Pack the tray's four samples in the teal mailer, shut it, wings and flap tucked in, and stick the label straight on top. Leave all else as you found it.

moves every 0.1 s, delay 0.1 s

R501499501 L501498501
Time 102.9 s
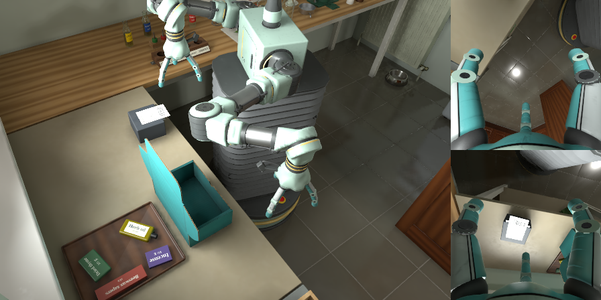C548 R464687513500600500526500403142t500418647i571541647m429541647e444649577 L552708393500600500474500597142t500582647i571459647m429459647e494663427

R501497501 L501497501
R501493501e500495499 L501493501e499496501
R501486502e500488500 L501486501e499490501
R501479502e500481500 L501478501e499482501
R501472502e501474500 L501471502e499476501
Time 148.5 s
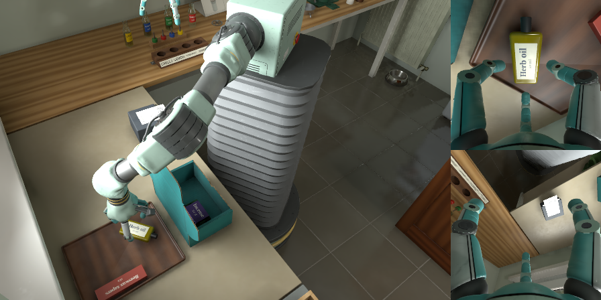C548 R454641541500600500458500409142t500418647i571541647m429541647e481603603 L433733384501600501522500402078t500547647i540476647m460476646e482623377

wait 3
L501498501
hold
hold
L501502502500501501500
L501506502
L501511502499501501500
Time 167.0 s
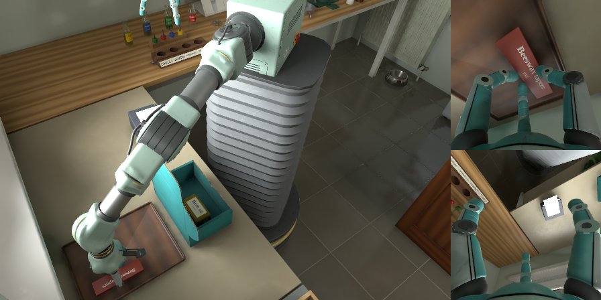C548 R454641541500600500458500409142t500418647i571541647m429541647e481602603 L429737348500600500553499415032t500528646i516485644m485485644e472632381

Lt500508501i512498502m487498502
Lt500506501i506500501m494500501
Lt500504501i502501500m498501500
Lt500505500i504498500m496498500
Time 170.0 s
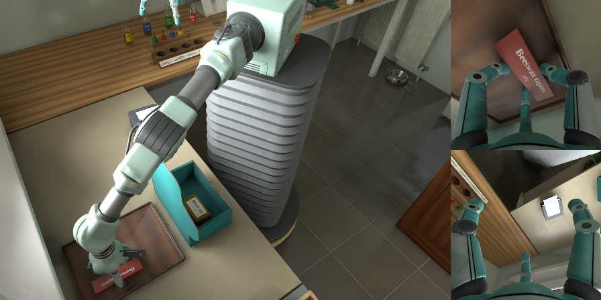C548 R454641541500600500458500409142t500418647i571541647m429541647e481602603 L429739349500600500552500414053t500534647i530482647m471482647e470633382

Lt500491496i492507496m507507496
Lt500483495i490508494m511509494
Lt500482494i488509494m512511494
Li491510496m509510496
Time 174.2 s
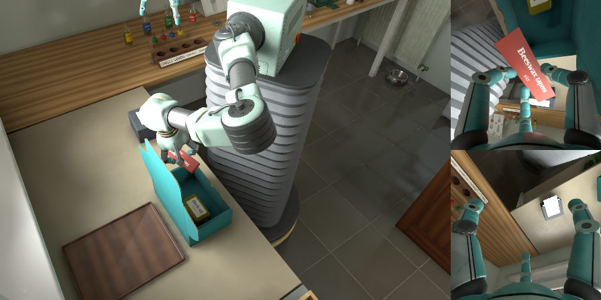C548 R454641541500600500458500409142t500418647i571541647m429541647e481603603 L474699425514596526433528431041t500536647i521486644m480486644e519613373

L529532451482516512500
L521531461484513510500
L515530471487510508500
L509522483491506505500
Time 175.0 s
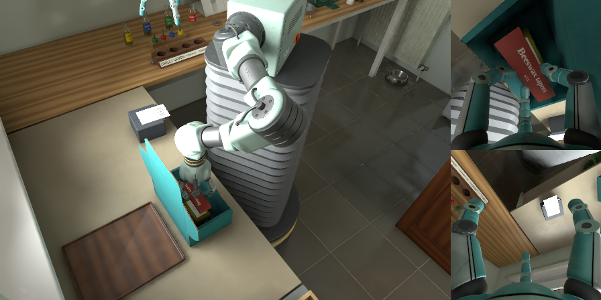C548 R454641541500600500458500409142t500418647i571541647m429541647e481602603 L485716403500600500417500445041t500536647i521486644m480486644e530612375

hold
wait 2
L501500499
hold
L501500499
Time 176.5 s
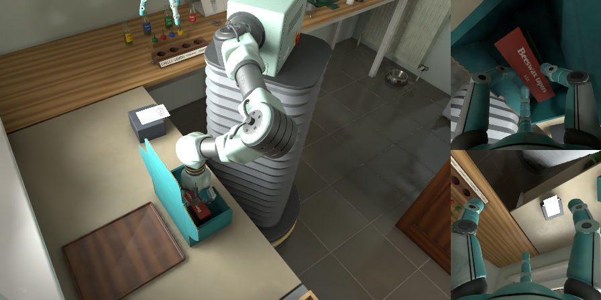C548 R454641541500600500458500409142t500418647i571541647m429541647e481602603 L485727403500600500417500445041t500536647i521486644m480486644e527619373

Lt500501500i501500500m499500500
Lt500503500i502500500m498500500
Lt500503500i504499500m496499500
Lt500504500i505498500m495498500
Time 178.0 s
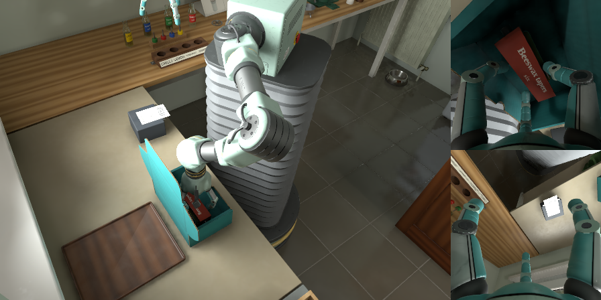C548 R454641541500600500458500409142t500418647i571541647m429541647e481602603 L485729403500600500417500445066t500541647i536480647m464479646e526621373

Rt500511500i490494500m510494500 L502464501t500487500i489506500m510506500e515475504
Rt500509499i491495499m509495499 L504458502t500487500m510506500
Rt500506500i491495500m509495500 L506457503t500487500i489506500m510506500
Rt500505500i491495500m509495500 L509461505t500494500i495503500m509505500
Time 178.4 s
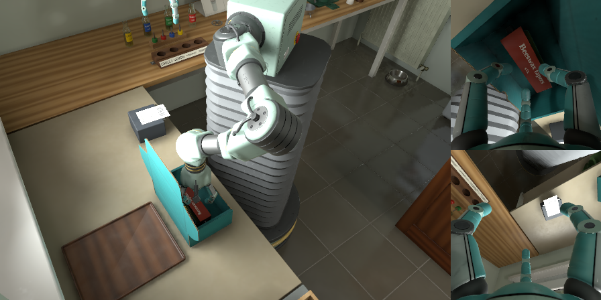C548 R454641541500600500458500409121t500431647i559534647m441534647e481602603 L485721403500600500417500445048t500531647i528484647m471483647e530616374

Rt500505500i490494500m510494500 L508473505t500495500i495503500m504503500
Rt500507500i490494500m510494500 L505484504m504503500
Rt500508500i490494500m510494500 Lt500495498i495503498m504502498
Rt500508500i490494500m510494500 Lt500500499i498501500m502501500
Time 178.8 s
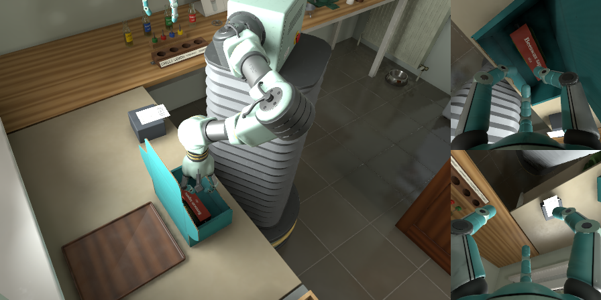C548 R454641541500600500458500409099t500438647i548527647m452527647e481602603 L487711404500600500417500445033t500523647i522488647m478488647e534608376

Rt500508500i490494500m510494500 Lt500501500
Rt500508500i490494500m510494500 L502499500
Rt500509500i489494500m511494500
Rt500511500i489494500m511494500
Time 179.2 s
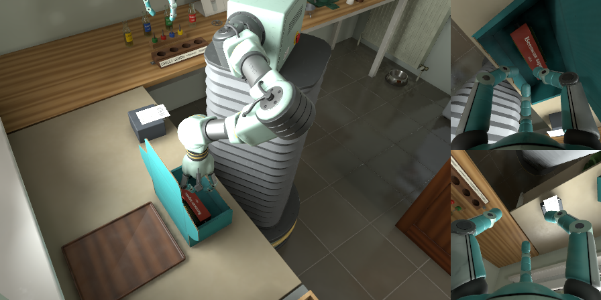C548 R454641541500600500458500409074t500448647i536521647m464521647e480602603 L487711405500600500417500445030t500523646i520489647m480488646e534608376

R503498501t500512500i489494500m511494500
R504498502t500512500i490494500m510494500
Rt500512500i495497500m505497500
R503498501t500513500i496498500m504498500
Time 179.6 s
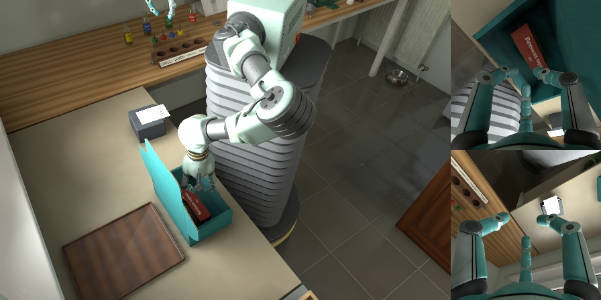C548 R454641541500600500458500409046t500462647i524514647m476514647e481602603 L487711405500600500417500445030t500523647i520489647m480488647e534608376

Rt500507500i498499499m502499499
Rt500509497i486492494m514492494
Rt500504500i499499500m501499500
Rt500509497i491494496m509495496
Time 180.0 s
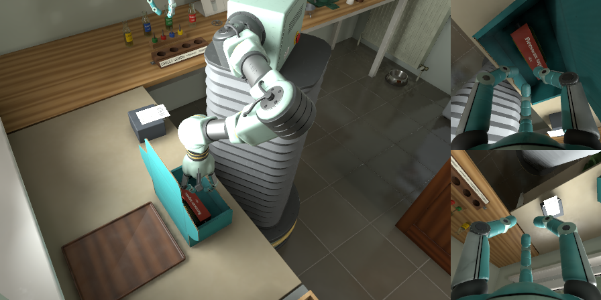C548 R455641541500600500458500409030t500474646i519511646m481511646e481602603 L487711404500600500417500445030t500523647i520489647m480488647e534608376

Rt500500501i506503502m494503502 B500500501
Rt500499501m495503502 B498501506
Ri506504503 B495504515
B492507526
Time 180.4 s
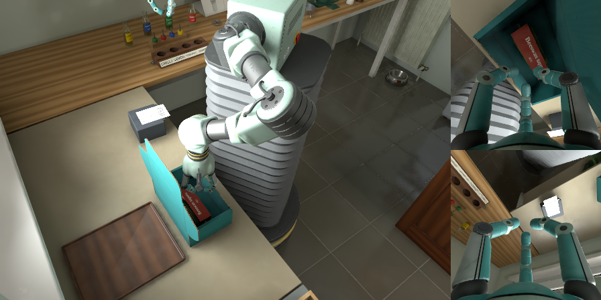C548 R455641541500600500458500409025t500478646i517509645m483510645e480602603 L488711404500600500417500444030t500523647i520489647m480488647e535608376

R503498498 L503499498 B489509536
B486510546
B483512554
B481514563
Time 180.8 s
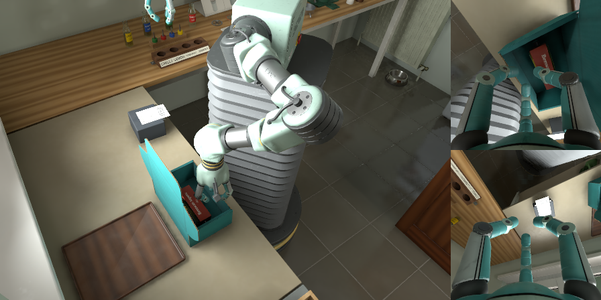C548 R454641528500600500466500406030t500477647i520511647m480511647e474602592 L500711395501600500422500437030t500523647i520489647m480488647e550607371

B478516570
B476517576
B475518580
L502499501500499501500 B474519585
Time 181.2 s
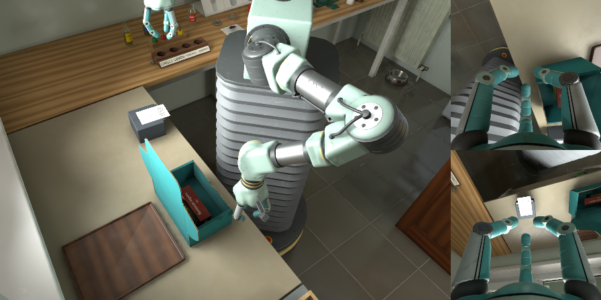C548 R457641502500600500485500401030t500477647i520511647m480512647e465602569 L527711380500600500436500424030t500523647i520489647m480488647e580607366

B472520588
B471520589
B472519588
B473519587
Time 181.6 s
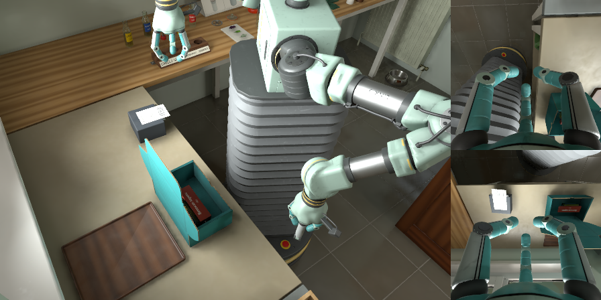C548 R468641470500600500509500400030t500477647i520511647m480512647e460602537 L565711368500600500456500410030t500523647i520489647m480488647e620608368

B473519585
B474518582
B476517577
L501499501 B478516571
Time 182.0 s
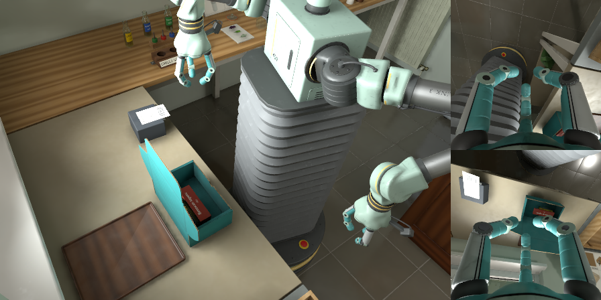C548 R486641442500600500532500405030t500477647i520511647m480512647e462602506 L604711366500600500479500402030t500523647i520489647m480488647e658608378

B480515563
B483513555
B486511547
B489508538
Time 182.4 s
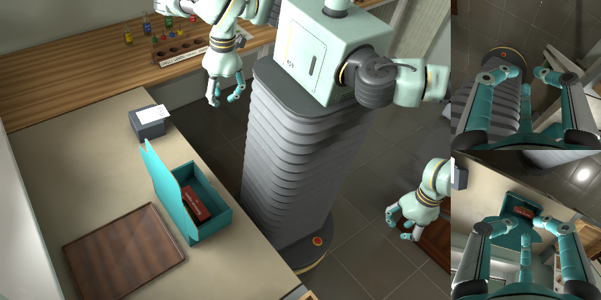C548 R505641424500600500548500412030t500477647i520511647m480512647e469602482 L634711370500600500497500400030t500523647i520489647m480488647e685608392

B491506528
B495504517
hold
hold
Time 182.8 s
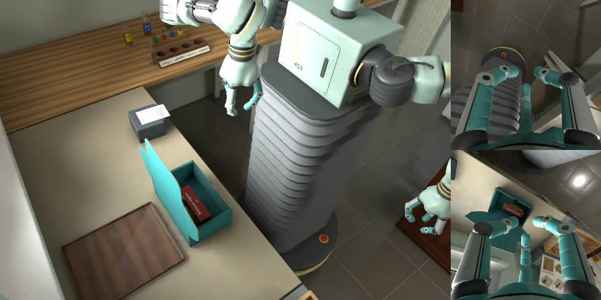C548 R514641417500600500556500417030t500477647i520511647m480512647e474602472 L648711374500600500505500400030t500523647i520489647m480488647e696608400

hold
hold
hold
hold
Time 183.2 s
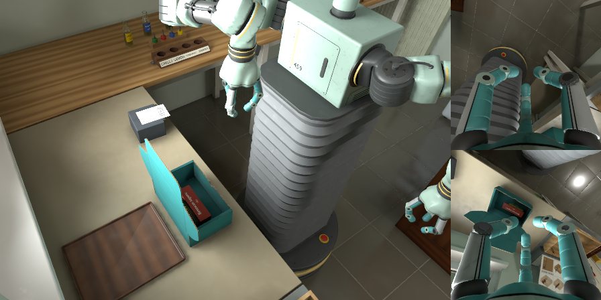C548 R513641417500600500556500417030t500477647i520511647m480512647e474602471 L647711374500600500505500400030t500523647i520489647m480488647e696608401

hold
hold
hold
R499499502 L498498501
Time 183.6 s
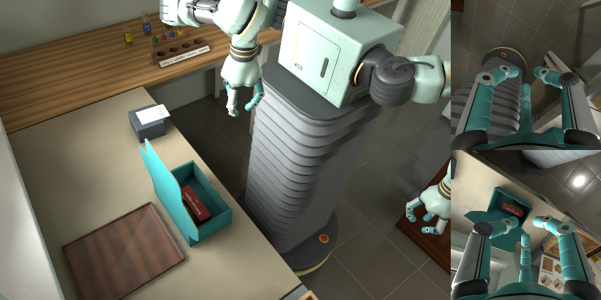C548 R514641417500600500556500417030t500477647i520511647m480512647e474602471 L648711374500600500505500400030t500523647i520489647m480488647e696608401

R494502504498499499500 L489497499502500502500
R488505507496498497500 L476496496505500503500
R479509511492496496500 L459494492508500506500
R472513514490495494500 L444492489511500507500
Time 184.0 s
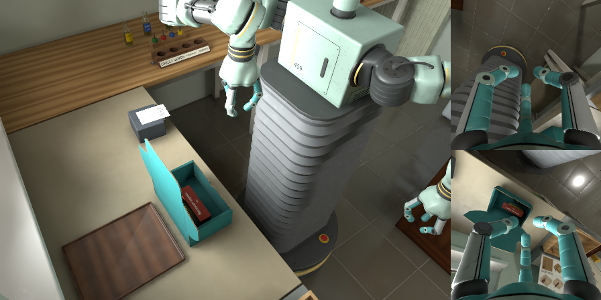C548 R513642417501600499556499417030t500477647i520511647m480512647e473603473 L645711374499600501505501400030t500523647i520489647m480488647e696608399

R464516516487494493500 L433490487513500509500
R460519519486494492500 L428489487514500509500e474528440
R457521520485493492500 L426489486514500510500
R456521521484493492500 L425489486514500510500
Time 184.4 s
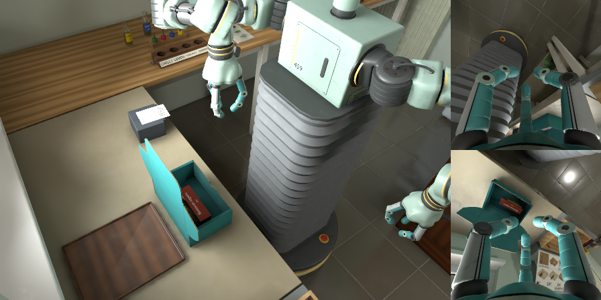C548 R503646421508599487560485422030t500477647i520511647m480512647e465613485 L627709370491599514505514401030t500523647i520489647m480488647e690614382

R455522521483492492500 L425489486515500510500
R455522521483493492500 L425489486515500510500
R455523521483493493500 L425489486515500510500
R455523520483493493500 L425489486515500510500
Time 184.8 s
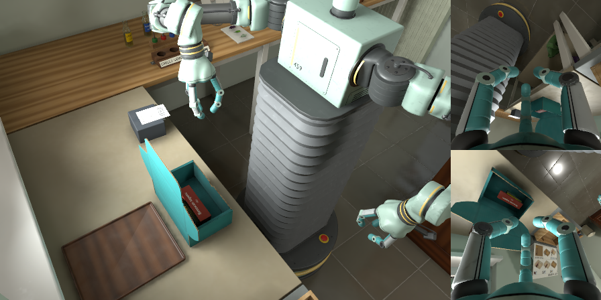C548 R490653426518594472564467431030t500477647i520511647m480512647e459627504 L603705366481594529503530405030t500523647i520489647m480488647e678622364

R455523520483493494500 L425488486514500511500
R455524520483493493500 L425489486514500511500
R455525519482494494500 L425489486514499510500
R455526519482494494500 L425489485514499510500
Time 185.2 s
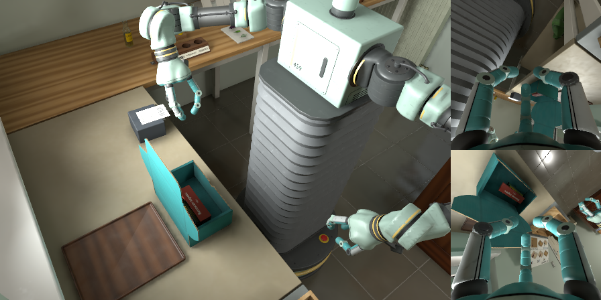C548 R476660432528586457566450444030t500477647i520511647m480512647e460639521 L580702362472585544498545411030t500523647i520489647m480488647e662627350

R456526518482495494500 L425489485514499510500
R456527517482495494500 L425489486514500510500e433511473
R456528515481495495500 L426489486515500510500
R456529514481495495500 L425489486514500510500
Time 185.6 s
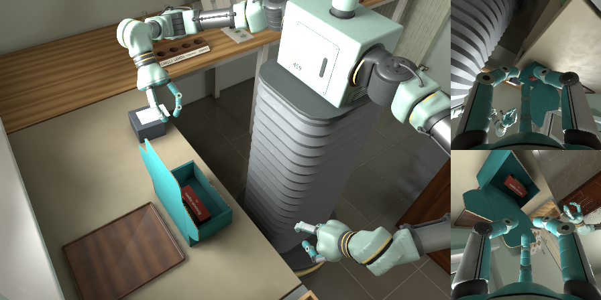C548 R462668436537574444565436459030t500477647i520511647m480512647e463648532 L557699357463574556494558419030t500523647i520489647m480488647e643631340

R457530513481495495500 L425489486514499510500
R459531512481495495500 L425490487514499510500
R461532509481496495500 L425490487514499510500
R464532507482496496500 L426491488514500510500
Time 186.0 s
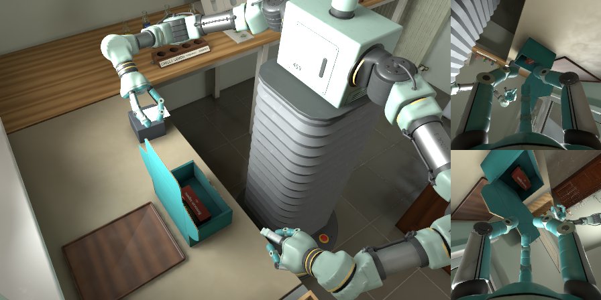C548 R449677440544559433563426476030t500477647i520511647m480512647e465656534 L533696353457561567487569429030t500523647i520489647m480488647e622636335

R467531504483497496500 L427492490514500510500
R472529501484497497500 L429493493513499509500
R479527497486498498500 L436495497511499508500
R486523494489498499500 L444496502509499507500
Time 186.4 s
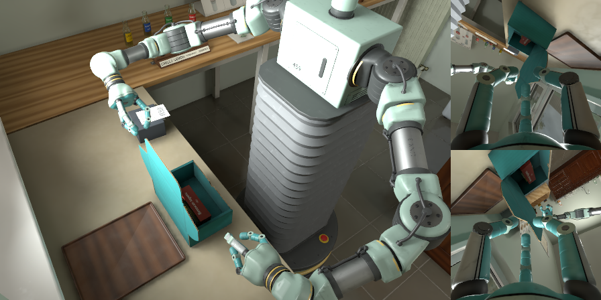C548 R438687441550544425559420493030t500477647i520511647m480512647e466660527 L510693349452545575480577440030t500523647i520489647m480488647e598643336

R494518491492499499500 L456499507507499505500
R501513489 L467501511505499504500
L480502510
R505503495499500500500
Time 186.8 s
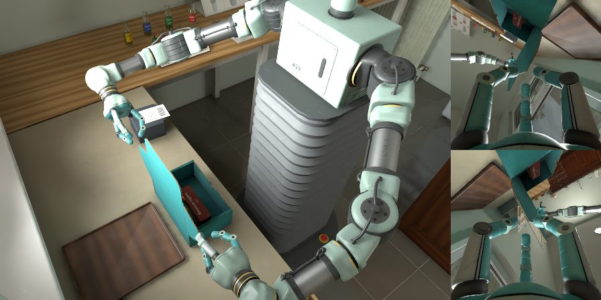C548 R434694438552535422558419502030t500477647i520511647m480512647e465661517 L493693350449535578475581447030t500523647i520489647m480488647e580649342

hold
hold
hold
hold
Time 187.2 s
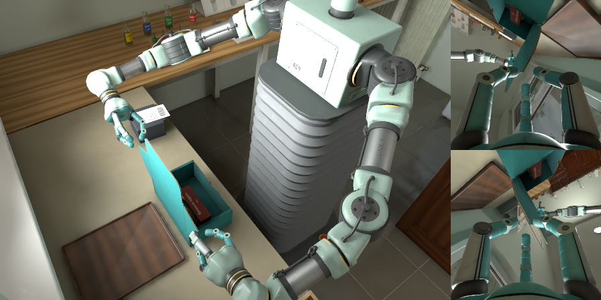C548 R434695437552534422558419503030t500477647i520511647m480512647e466662516 L491693351448534578475581448030t500523647i520489647m480488647e577650343

hold
L502498502
R504497500
L503497501
R504497500
hold
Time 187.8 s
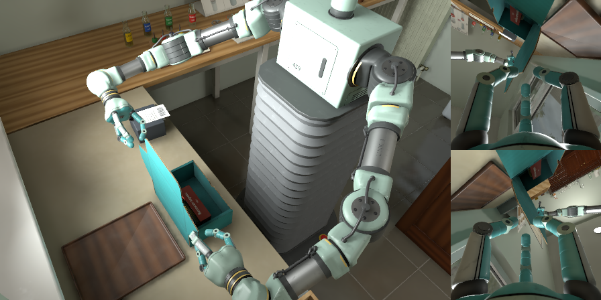C548 R435695437552534422558419503030t500477647i520511647m480512647e466662516 L491693351448534578475581448030t500523647i520489647m480488647e578650343

hold
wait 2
Re498494496
Re496490497
Re495486498
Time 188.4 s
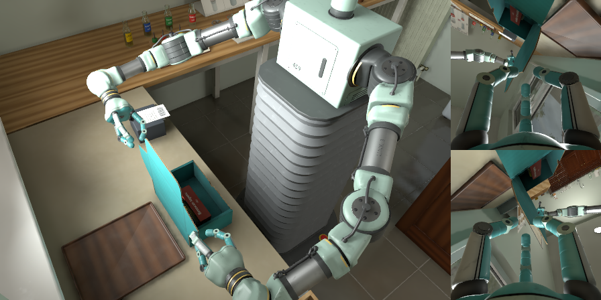C548 R435695436552534422558419503030t500477647i520511647m480512647e466662516 L491693351448534578475581448030t500523647i520489647m480488647e578650343

Re494485498
R502498501e495485497
Re495485496
Re495485495
